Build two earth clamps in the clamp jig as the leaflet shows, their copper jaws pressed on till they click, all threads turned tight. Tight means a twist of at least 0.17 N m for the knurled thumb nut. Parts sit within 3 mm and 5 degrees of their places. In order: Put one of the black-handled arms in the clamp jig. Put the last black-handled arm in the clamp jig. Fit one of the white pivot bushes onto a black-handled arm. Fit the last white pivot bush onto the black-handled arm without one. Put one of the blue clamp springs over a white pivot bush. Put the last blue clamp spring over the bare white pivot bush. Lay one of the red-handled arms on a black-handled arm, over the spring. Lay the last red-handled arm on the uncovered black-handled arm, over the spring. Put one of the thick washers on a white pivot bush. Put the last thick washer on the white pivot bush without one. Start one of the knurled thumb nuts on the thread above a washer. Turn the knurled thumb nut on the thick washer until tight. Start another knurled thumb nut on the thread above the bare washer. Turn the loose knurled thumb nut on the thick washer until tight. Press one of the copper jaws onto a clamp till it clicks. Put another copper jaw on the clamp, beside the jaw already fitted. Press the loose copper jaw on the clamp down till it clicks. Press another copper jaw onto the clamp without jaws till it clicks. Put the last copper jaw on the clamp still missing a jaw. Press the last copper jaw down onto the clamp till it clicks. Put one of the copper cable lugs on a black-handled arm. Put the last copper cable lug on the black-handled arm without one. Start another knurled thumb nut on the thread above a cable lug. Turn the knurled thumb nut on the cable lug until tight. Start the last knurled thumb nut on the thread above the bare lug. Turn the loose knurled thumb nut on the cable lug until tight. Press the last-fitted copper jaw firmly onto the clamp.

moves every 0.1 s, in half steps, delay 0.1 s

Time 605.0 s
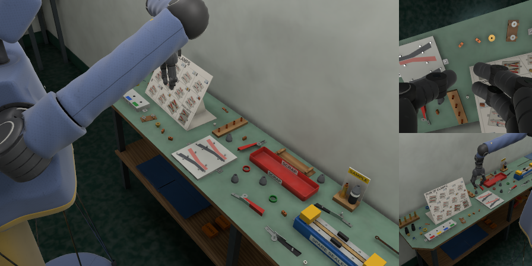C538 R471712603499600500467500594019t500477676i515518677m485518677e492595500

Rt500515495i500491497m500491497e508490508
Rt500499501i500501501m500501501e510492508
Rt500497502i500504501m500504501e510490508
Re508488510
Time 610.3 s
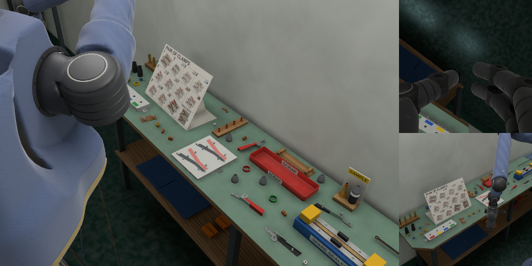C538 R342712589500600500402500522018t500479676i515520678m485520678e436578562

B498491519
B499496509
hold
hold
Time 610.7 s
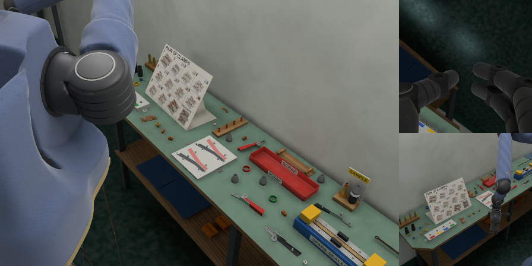C538 R338712586500600500402500518018t500479676i515520678m485520678e434578563

hold
hold
hold
R510498496500502500500
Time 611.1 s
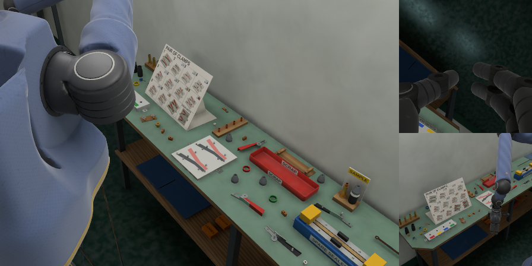C538 R338712586500600500402500518018t500479676i515520678m485520678e434578563

R522500493500504500500
R544504491500510500500
R564506486500514500500
R587508481500518500500e584504503
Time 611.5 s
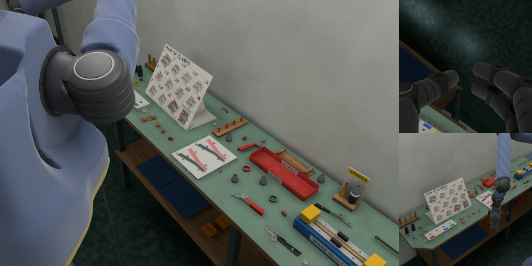C538 R347713585500600500403500525018t500479676i515520678m485520678e443579564

R607512478500522500500e602506501
R621514476500526500500e614510496
R625514474498526500500e618510490
R627514474498526498500e620510484
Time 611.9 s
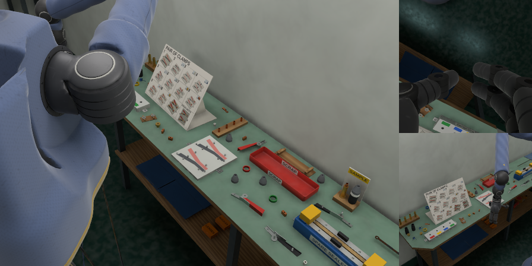C538 R370716581499600500409499541019t500479676i515520678m485520678e461579563

R625514474500528498500e617510478
R625514474500528498500e617510472
R623514476498526498500e619508466
R623514476498526498500e617510460
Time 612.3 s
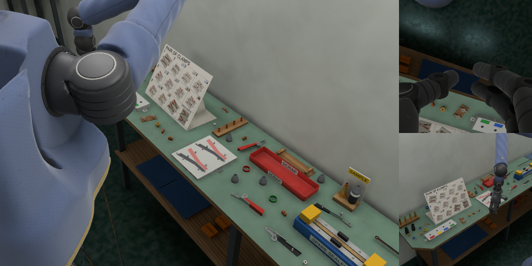C538 R398719575499600500419499559019t500479676i515520678m485520678e488580558

R625514476500528498500e615512454
R623514476500528498500e614512448
R623514474500526498500e612514442
R625514474500526498500e610514434
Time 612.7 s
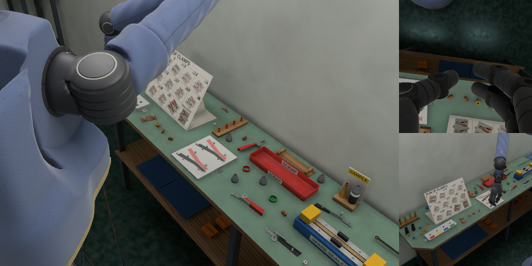C538 R430723569499600500435499576019t500479676i515520678m485520678e521583544

R625514474498528498500e608512428
R623514470498528500500e605514420
R621514466500526498500e599514417
R621516460500526498500e595516411
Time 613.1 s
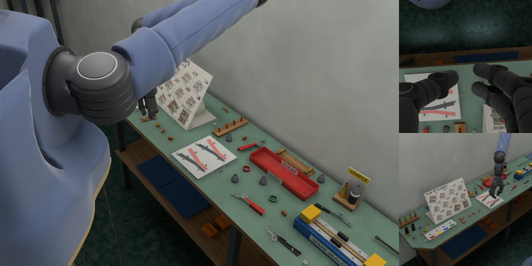C538 R459727563499600500452500588019t500479676i515520678m485520678e544586527

R619516454500528498500e595518403
R614516448500528498500e591520397
R612516444500526498500e582520393
R612516442500528498500e580520385
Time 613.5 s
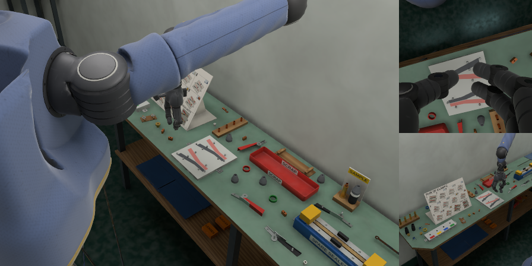C538 R482731554499600500470500595019t500479676i515520678m485520678e560588510

R612516440500528498500e574524379
R610518434500526498500e566524376
R608518432500526498500e560526370
R606516426500528498500e553530362
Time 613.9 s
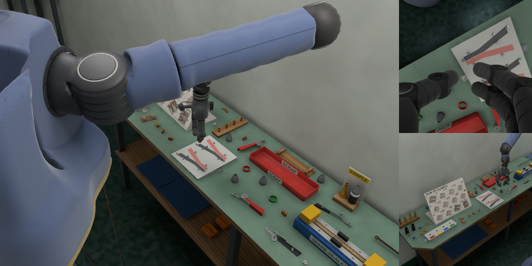C538 R511736539500600500493500600019t500479676i515520678m485520678e579594476

R599516421500528498500e545536358
R593518417500526498500e535538361
R587518413498526498500e527540359
R579516411500526500500e517542357
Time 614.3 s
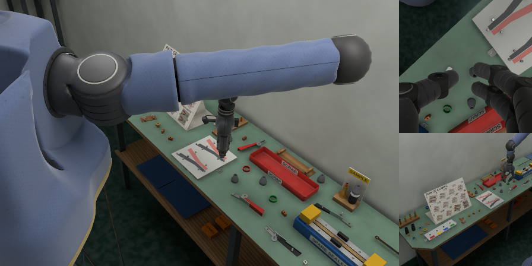C538 R532740520500600500514500599019t500479676i515520678m485520678e588602444

R573516410500526498500e509546354
R569516408500524498500
R567516412500522498500
R567516412498524498500
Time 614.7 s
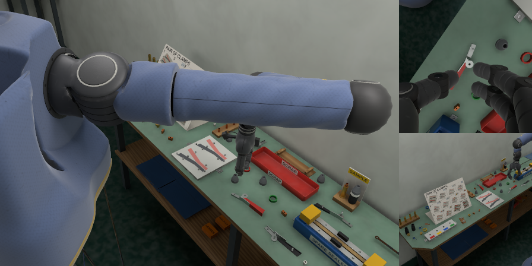C538 R549744501499600501532500595019t500479676i515520678m485520678e588614410

R569518408498524498500
R571518406500524498500e461558363
R573518404500526498500e453558363
R575518401500528498500e450546380
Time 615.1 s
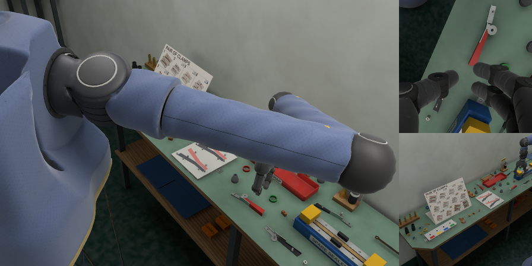C538 R565749480499600500550500587019t500479676i515520678m485520678e580627379

R573516404498526498500e450538394
R565516412498522498500e457522415
R554512430500518498500e474486447
R542508449500514498500e491458472
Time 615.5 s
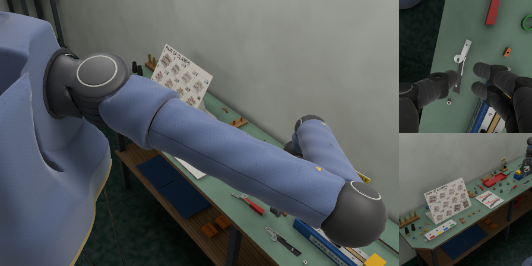C538 R580753461499600500564500577019t500479676i515520678m485520678e570630360

R527504467498510498500e500466490
R513502482500506498500e500480496
R506498492e500490500
Re500500502
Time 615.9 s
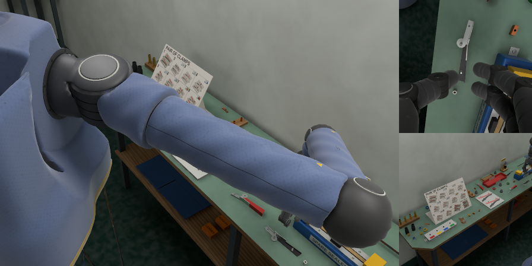C538 R585754455500600500568500573019t500479676i515520678m485520678e570625357

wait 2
R496498500
hold
R496504500
R496512502e513484522
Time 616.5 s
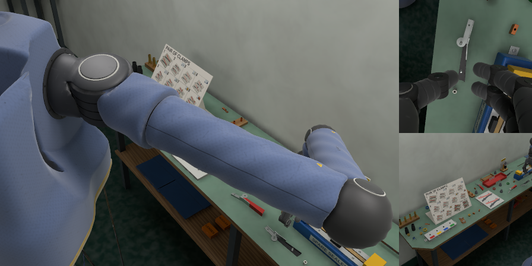C538 R585754455500600500568500573019t500479676i515520678m485520678e570625357

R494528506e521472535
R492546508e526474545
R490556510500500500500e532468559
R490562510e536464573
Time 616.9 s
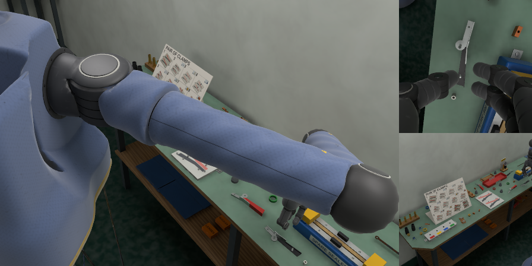C538 R584761457500600500568500573019t500479676i515520678m485520678e574620364

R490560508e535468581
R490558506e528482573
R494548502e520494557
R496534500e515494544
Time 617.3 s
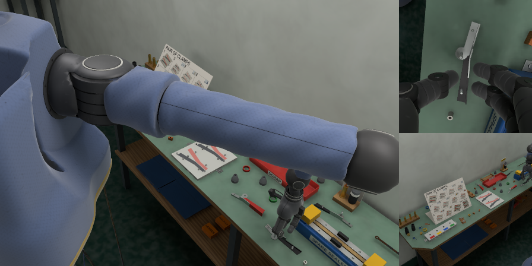C538 R582777459500600499568501573019t500479676i515520678m485520678e582613383

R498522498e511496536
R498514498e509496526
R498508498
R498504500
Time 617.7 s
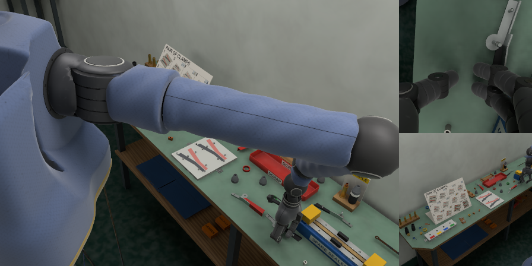C538 R582782459500600500568500573019t500479676i515520678m485520678e584612388

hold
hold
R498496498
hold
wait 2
